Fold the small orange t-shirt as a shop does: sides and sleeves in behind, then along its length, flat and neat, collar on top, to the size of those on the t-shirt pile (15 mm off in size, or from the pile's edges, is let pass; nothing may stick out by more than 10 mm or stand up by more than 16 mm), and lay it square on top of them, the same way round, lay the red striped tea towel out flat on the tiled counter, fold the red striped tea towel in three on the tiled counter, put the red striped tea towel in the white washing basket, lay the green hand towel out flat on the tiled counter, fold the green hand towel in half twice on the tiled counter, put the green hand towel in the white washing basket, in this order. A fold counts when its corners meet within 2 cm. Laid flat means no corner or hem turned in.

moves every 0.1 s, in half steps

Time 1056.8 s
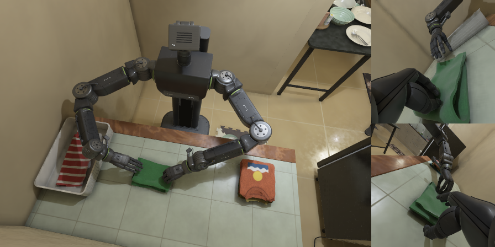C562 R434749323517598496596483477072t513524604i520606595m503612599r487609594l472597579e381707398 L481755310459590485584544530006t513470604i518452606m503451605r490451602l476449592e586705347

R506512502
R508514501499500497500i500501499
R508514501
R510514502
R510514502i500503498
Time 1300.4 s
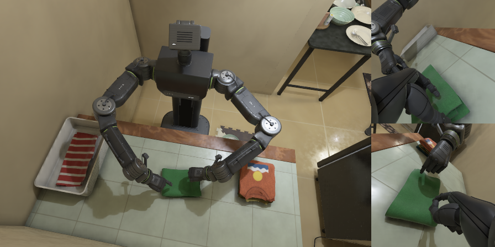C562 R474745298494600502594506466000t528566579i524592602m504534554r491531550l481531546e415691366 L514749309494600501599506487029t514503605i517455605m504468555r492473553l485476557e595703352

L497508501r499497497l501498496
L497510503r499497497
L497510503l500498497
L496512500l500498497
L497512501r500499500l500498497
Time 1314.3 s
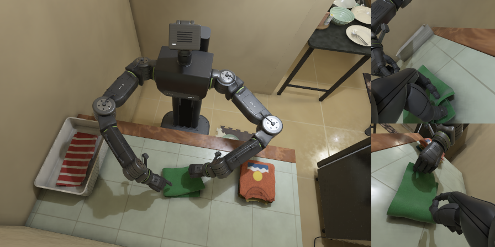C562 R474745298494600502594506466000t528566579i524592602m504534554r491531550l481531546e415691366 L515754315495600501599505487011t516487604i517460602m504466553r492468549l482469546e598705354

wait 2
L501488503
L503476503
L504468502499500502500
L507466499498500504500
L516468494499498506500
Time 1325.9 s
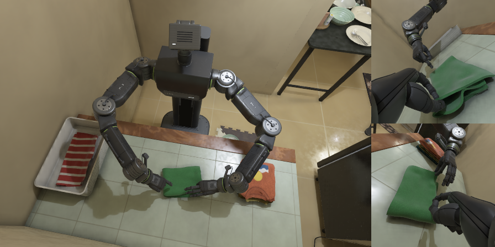C562 R474745298494600502594506466000t528566579i524592602m504534554r491531550l481531546e415691366 L521749295466594498594534507037t517476606i516464597m503387599r487392594l472403579e599711356

Li500506494
L499496502
L498492504i500506494
L497488503i499506494
L497486503500502500500i499506494
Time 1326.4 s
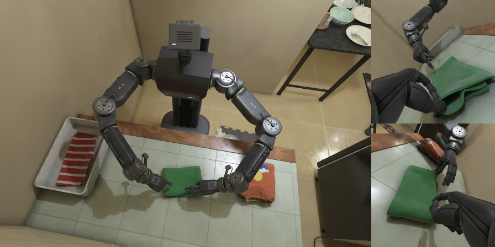C562 R474745298494600502594506466000t528566579i524592602m504534554r491531550l481531546e415691366 L521749295466594498594534507037t517476606i517466594m503387599r487392594l472403579e599711356

L495486502i499506494
L493484501i499506494
L493484501i499506494
L492484503
L490484502i500505494e492492492
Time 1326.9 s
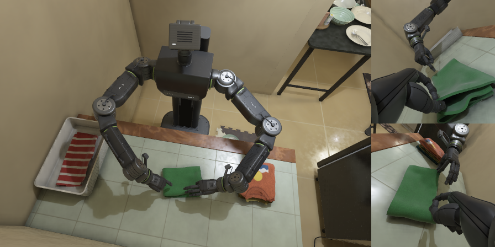C562 R474745298494600502594506466000t528566579i524592602m504534554r491531550l481531546e415691366 L520746295466594498594534506037t517477606i517467592m503387599r487392594l472403579e599710355

L488484502500502500500e491490492
L487484499500504500500e486490487
L486486498500506500500
L486488496
L487492494500504500500
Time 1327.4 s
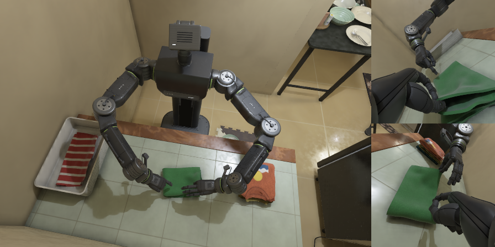C562 R474745298494600502594506466000t528566579i524592602m504534554r491531550l481531546e415691366 L517743294466594499594534503037t518477606i517467590m503387599r487392594l472403579e597708354

L490494493499504502500
L492496492499506502500
L492498492500506500500
L495500491498506499500
L493502491
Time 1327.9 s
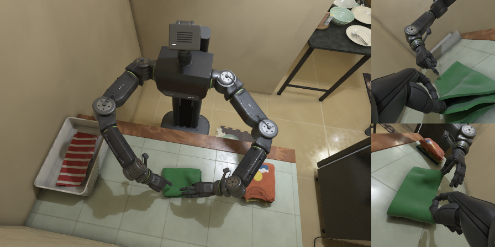C562 R474745298494600502594506466000t528566579i524592602m504534554r491531550l481531546e415691366 L516743292466594500594534500037t518477606i517467590m503387599r487392594l472403579e593709351

L495504491498504499500
L496502494
L496500498500502500500
hold
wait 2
R497500501
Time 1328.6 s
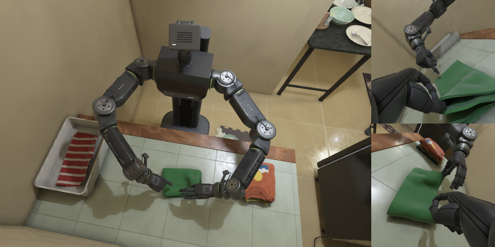C562 R474745298494600502594506466000t528566579i524592602m504534554r491531550l481531546e415691366 L515743290466594501594534498037t518477606i517467590m503387599r487392594l472403579e591709350

R497500497
R495500491
R493502491
R493502491
R495502491
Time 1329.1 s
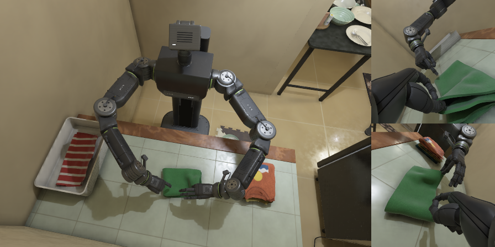C562 R473746296494600502594506466000t528566579i524592602m504534554r491531550l481531546e416692365 L515743290466594501594534498037t518477606i517467590m503387599r487392594l472403579e591709350

R496504489498500499500
R495506491
R495508491
R494508493
R495510496
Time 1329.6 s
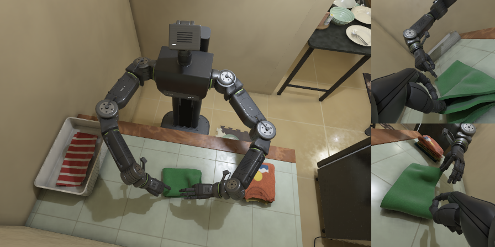C562 R472747294495600502594506466000t528566579i524592602m504534554r491531550l481531546e418694364 L515743290466594501594534498037t518477606i517467590m503387599r487392594l472403579e591709350

R497512501
R499512502
R498512504
R498512504
R498514504
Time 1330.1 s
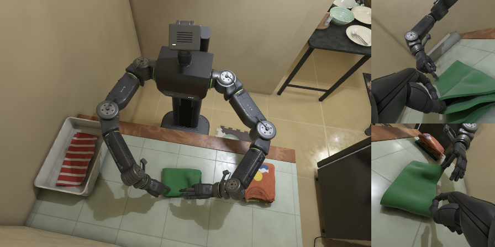C562 R472750294495600502594506466000t528566579i524592602m504534554r491531550l481531546e418696364 L515743290466594501594534498037t518477606i517467590m503387599r487392594l472403579e591709350

R499514502
R497514501
R497512501
R497512503
R495508502
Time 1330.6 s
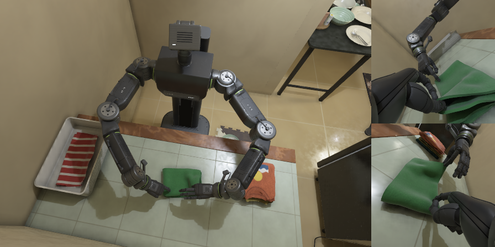C562 R472753293495600502594506466000t528566579i524592602m504534554r491531550l481531546e418697364 L515743290466594501594534498037t518477606i517467590m503387599r487392594l472403579e591709350

R492504503
R488500503
R485500504
R483500504
R484500502
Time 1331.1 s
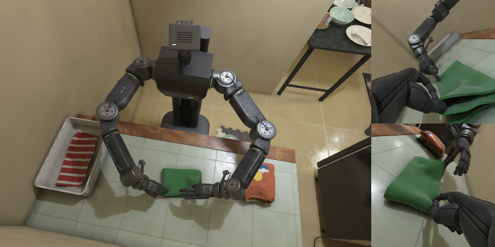C562 R469754294495600502594506466000t528566579i524592602m504534554r491531550l481531546e417698365 L515743290466594501594534498037t518477606i517467590m503387599r487392594l472403579e591709350

R486498503
R488498503
Re499498502
R494498504
R497498503
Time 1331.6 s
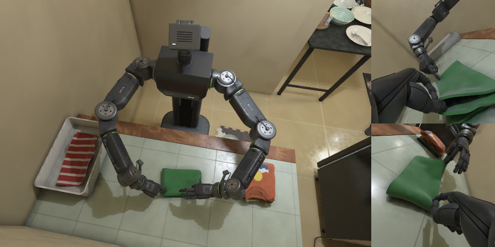C562 R467754294495600502594506466000t528566579i524592602m504534554r491531550l481531546e416698365 L515743290466594501594534498037t518477606i517467590m503387599r487392594l472403579e591709350

hold
hold
L500502500
L503504499
L503508497
L502510496
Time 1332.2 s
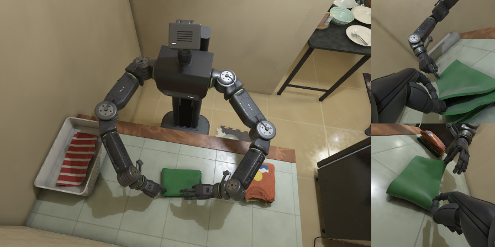C562 R467754294495600502594506466000t528566579i524592602m504534554r491531550l481531546e416698365 L516744290466594501594534498037t518477606i517467590m503387599r487392594l472403579e591709350

L502512496
L502512496
L501512498
L501512498501502498500
L501512498
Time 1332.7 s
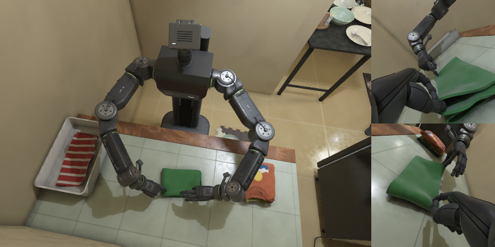C562 R467754293495600502594506466000t528566579i524592602m504534554r491531550l481531546e416698365 L516747289466594501594534498037t518477606i517467590m503387599r487392594l472403579e589711349

L501512498498504499500
L501512498
L501512498500504500500
L500512500
L497510501500502500500
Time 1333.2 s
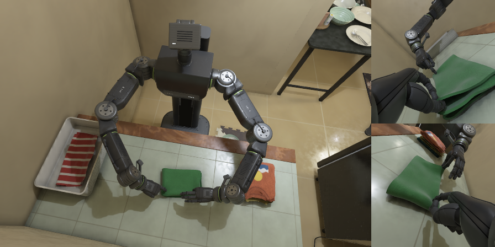C562 R467754294495600502594506466000t528566579i524592602m504534554r491531550l481531546e416698365 L517750288466594502594534495037t518477606i517467590m503387599r487392594l472403579e587712349

L499506502
hold
hold
hold
hold
Lt498510499i500501502
